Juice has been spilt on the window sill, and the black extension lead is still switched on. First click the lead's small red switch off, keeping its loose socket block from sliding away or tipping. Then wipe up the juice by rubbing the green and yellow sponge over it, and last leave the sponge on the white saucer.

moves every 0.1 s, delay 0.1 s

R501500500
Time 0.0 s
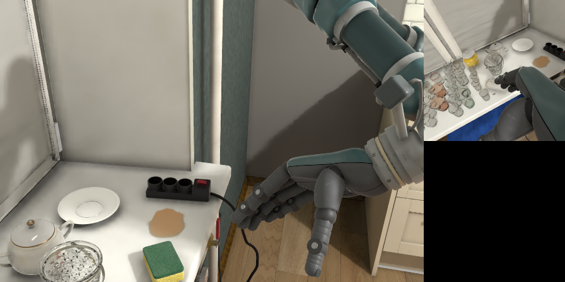C529 R516585353445567450441511580096t515488623i521606624m504606625r487607622l472604602e529525426

R500500503501499500500
R497501509502498500500
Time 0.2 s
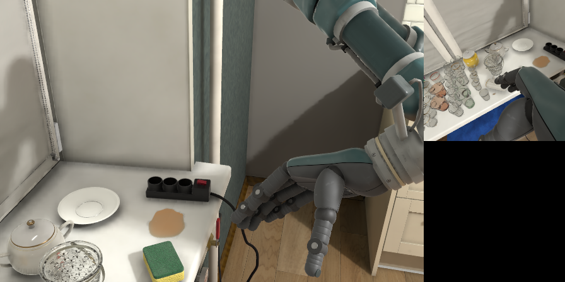C529 R515585353445567450441511580096t515488623i521606624m504606625r487607622l472604602e529525427

R492503520503495499500
R486506532504492499500
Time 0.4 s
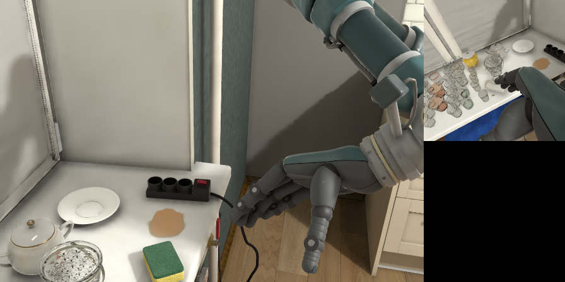C529 R514586357447569450439509578096t515488623i521606624m504606625r487607622l472604602e529526432

R481508543506489499500
R478510549507488499500e506526575
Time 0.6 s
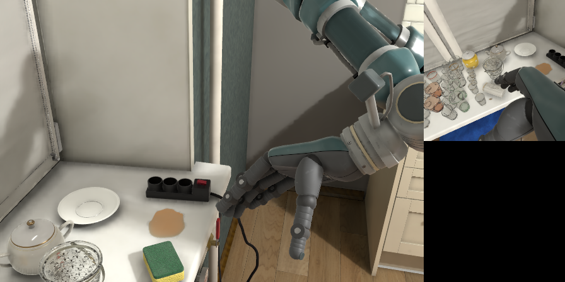C529 R509588365451571449433507574096t515488623i521606624m504606625r487607622l472604602e528530445

R478512551508487499500e513533578
R479514550508488500500
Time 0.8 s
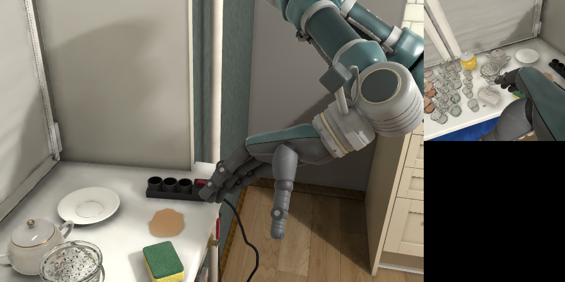C529 R504590376457574449426504568096t515488623i521606624m504606625r487607622l472604602e531537461

R480516549509488502500e520557572
R481517549509488503500e527570569
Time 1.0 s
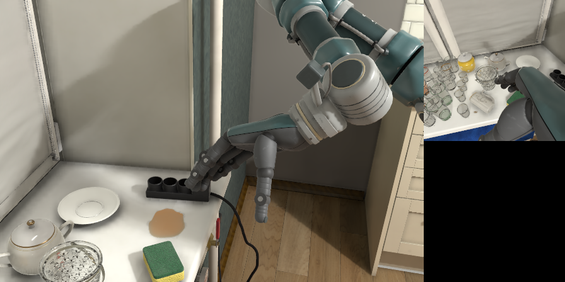C529 R500593387460577450421499561096t515488623i521606624m504606625r487607622l472604602e534548476

R482518551510489504500e536574562
R484519552510490506500e546571553
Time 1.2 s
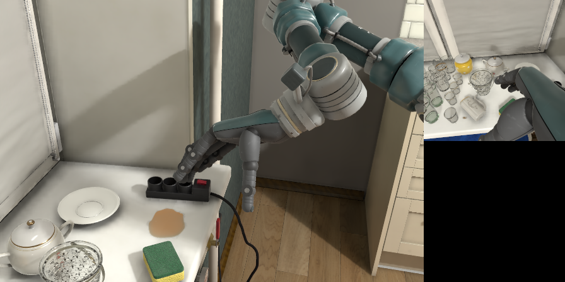C529 R496597398463579452416493554096t515488623i521606624m504606625r487607622l472604602e541563489

R488519552511490507500e554567545
R491519552512490508500e563562537
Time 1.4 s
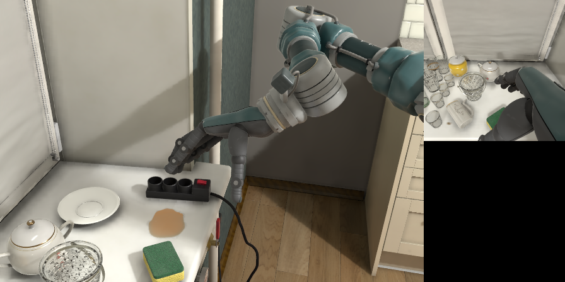C529 R493602409462581455413485547096t515488623i521606624m504606625r487607622l472604602e552576498

R494519553513491508500e567555528
R497518554514491508500e571549520
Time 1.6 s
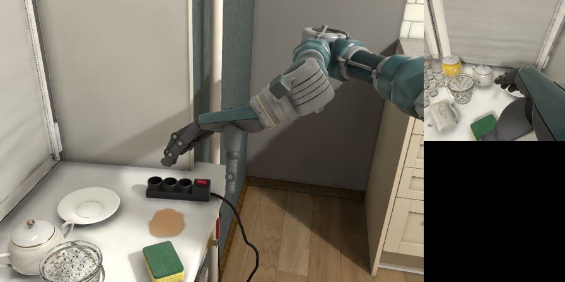C529 R491606420460583460411476539096t515488623i521606624m504606625r487607622l472604602e565588505

R501516555515491508500e573541513
R505513555515491508500e573530507
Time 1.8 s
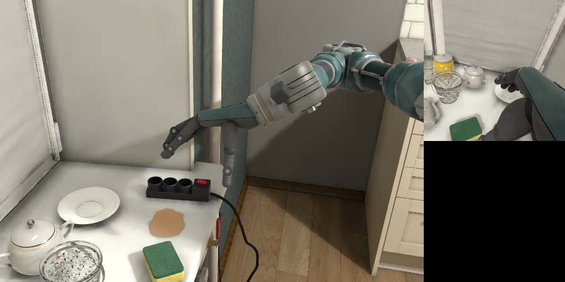C529 R491609432458584466410468530096t515488623i521606624m504606625r487607622l472604602e580596507

R508511555515491507500e571518503
R509508555515491507500e565505499
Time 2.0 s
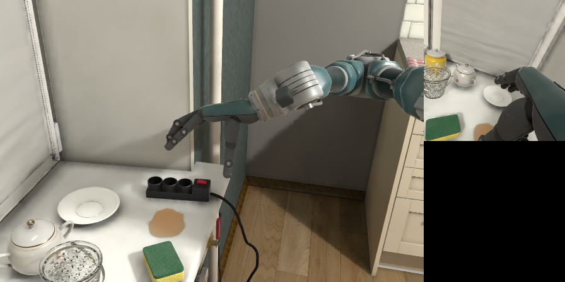C529 R492612444456586473410461521096t515488623i521606624m504606625r487607622l472604602e594600508

R511506555515492506500e560493498
R512503555516492505500e552481498
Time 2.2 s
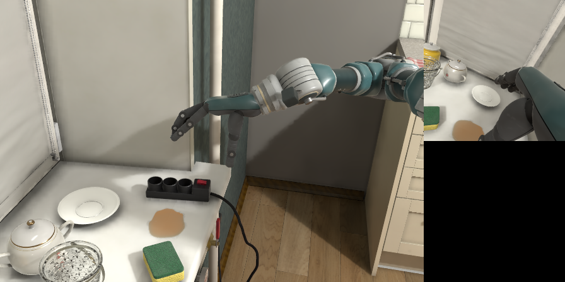C529 R494613456454586479411455511096t515488623i521606624m504606625r487607622l472604602e607599508

R513501552515492504500e545472498
R513500548514493504500e538455499
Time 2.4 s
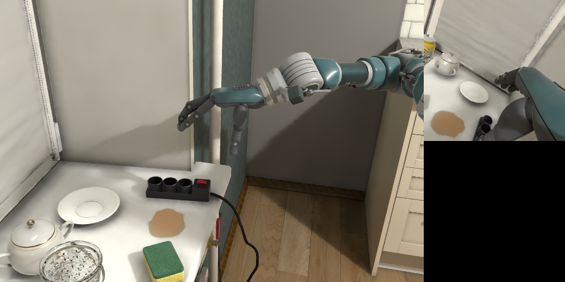C529 R497614467452587486412452500096t515488623i521606624m504606625r487607622l472604602e617594507

R511499537511495503500e527445500
R508499524508497502500e513452500
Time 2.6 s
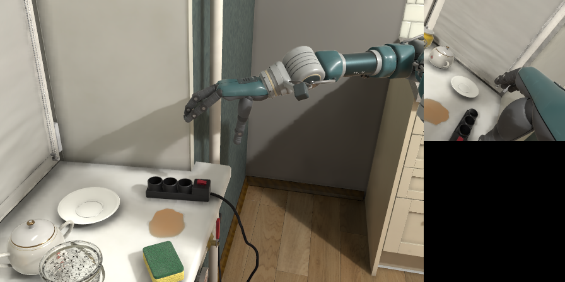C529 R499614476451587492414450493096t515488623i521606624m504606625r487607622l472604602e623582507

R503500511e503471499
R501500504e500487500
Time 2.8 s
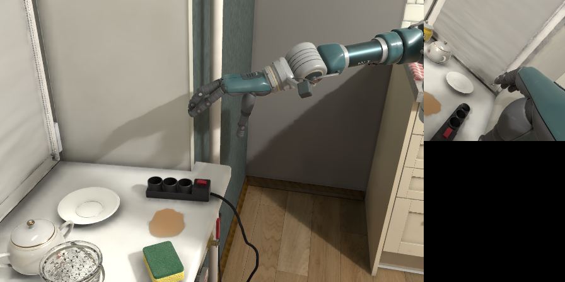C529 R500614479450586494414450490096t515488623i521606624m504606625r487607622l472604602e624576507

Re499496500
hold
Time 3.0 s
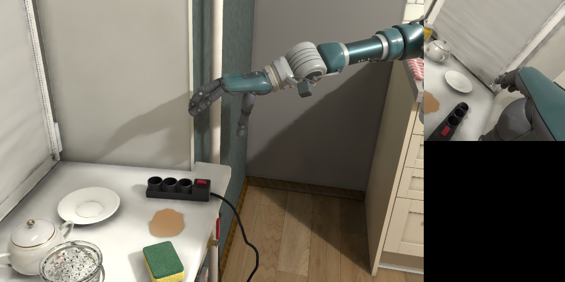C529 R500613480450586494414450490096t515488623i521606624m504606625r487607622l472604602e624574507

R500501498
hold
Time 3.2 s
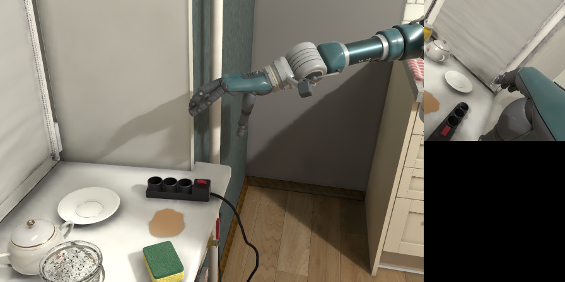C529 R500614480450586494414450490096t515488623i521606624m504606625r487607622l472604602e624575507

Rt507504501i500503499m500501500
Rt537527501i501509496m500509499r500504499
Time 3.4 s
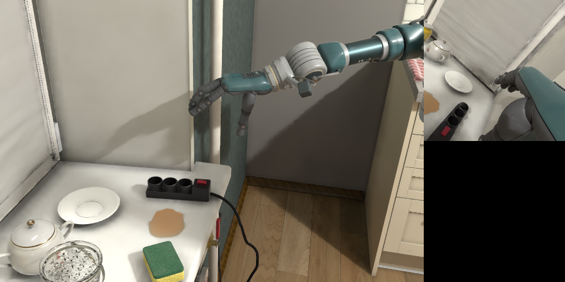C529 R500614480450586494414450490096t517489623i521606624m504607625r487607622l472604602e624575507

Rt557557487i503525486m500522495r499513495l497504497
Rt548581466i505530479m500538483r496528485l494509493
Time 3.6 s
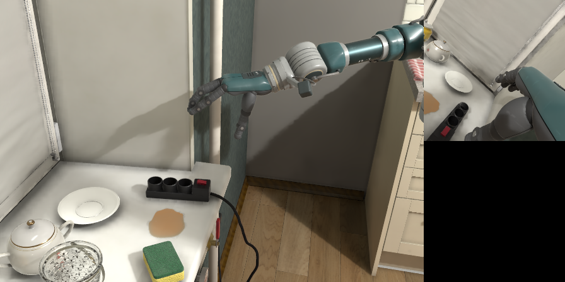C529 R500614480450586494414450490088t554515623i522616620m504618624r487612620l471605602e624575507

Rt508585454i504526478m500534480r496530480l490516486
Rt484558465i503515485m501520484r497520485l491516485
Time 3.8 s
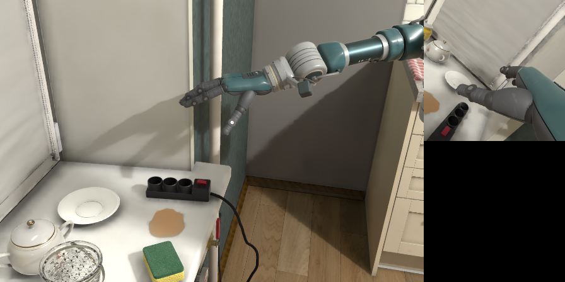C529 R500614480450586494414450490052t580574592i525635606m504645610r484634608l466612597e624575507

Ri501505495m501508492r498509492l495507493
Rt489508496i499500500m500501499l498502497
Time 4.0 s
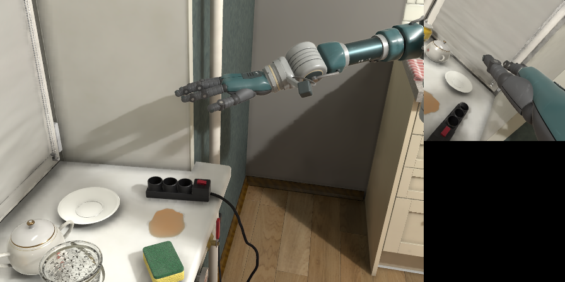C529 R500614480450586494414450490032t562599577i526639602m505652603r483643600l461620589e624575507

Rt496494506i493477517m499479515r500492507
Rt492479512i491443526m499425519r502449521l501480512
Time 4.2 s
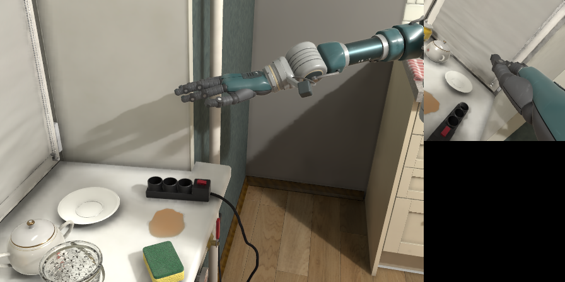C529 R500614480450586494414450490025t558600578i523632609m504646609r482641602l461620589e624575507

Rt483465511i493423517m501400483r506409500l510439511
Rt471457499i498439503m503424454r507415459l516424479
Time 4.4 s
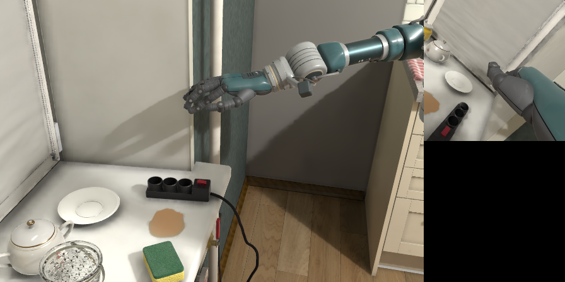C529 R500614480450586494414450490000t549581588i516581629m504574619r485585619l465591604e624575507

Rt473465495m502470456r505455447l512447459
Rt482478493
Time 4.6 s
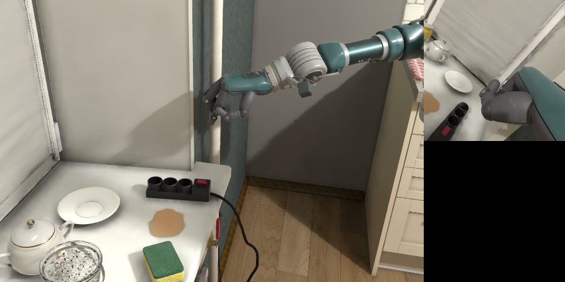C529 R500614480450586494414450490000t531554585i517551625m506544580r490541576l475540575e624575507

Ri500497499l503498487
Rt496499498l501500495
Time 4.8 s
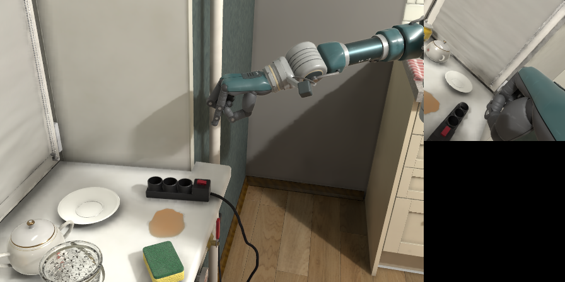C529 R500614480450586494414450490000t523545582i517549625m506544575r490540567l477538563e624575507

R499502498t499499498m500500499
R497507497t499499499l500501498
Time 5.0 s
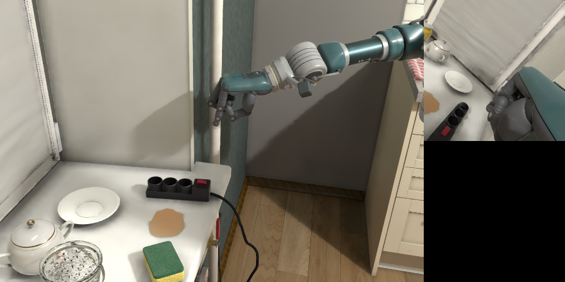C529 R500614480450586494414450490000t522545582i517548625m506544575r490540567l478538561e624575507

R494515495
R491523493
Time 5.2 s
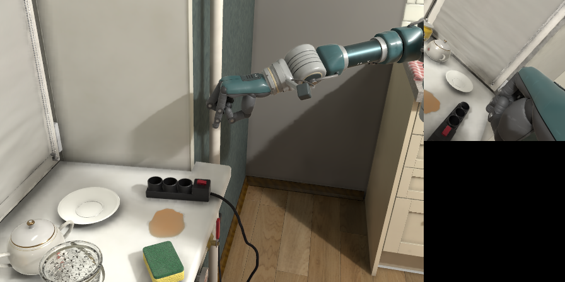C529 R499617479450586494414450490000t522544581i517547624m506544574r490540567l478539560e623579507

R487531492
R484539491
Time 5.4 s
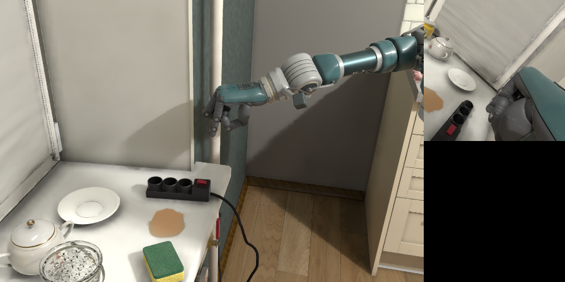C529 R497623478450586494414450490000t521544581i517547624m506544574r490540567l478539560e620586508

R485539490
R487535490e485536496
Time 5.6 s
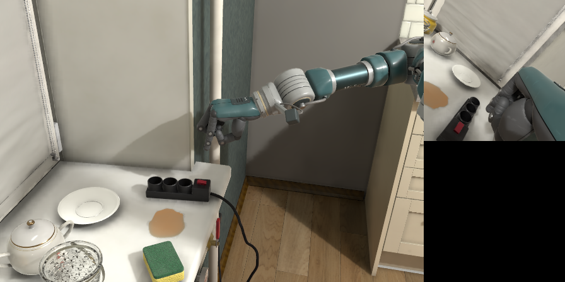C529 R493631476450586494414450490000t521544581i517547624m506544574r490540567l478539560e617594507

R490526492e488527496
R493517494e491515498
